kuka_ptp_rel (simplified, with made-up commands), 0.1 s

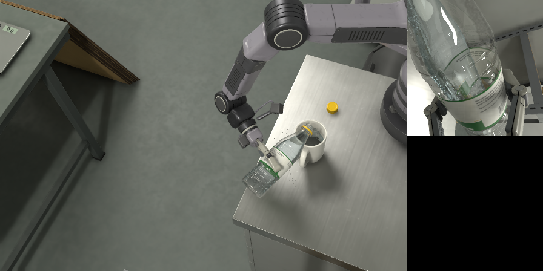R joints 48 74 84 58 84 -65, 390 -178 102, 32 90 -28, 19 23 95, 58. Camera 825 152 1230, -31 -40 -86, -64 76 -12

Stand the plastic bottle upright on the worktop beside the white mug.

PTP_REL {A1 -0.24, A2 0.05, A3 -0.49, A4 -1.28, A5 -0.34, A6 4.46}
GRIP(53.0)
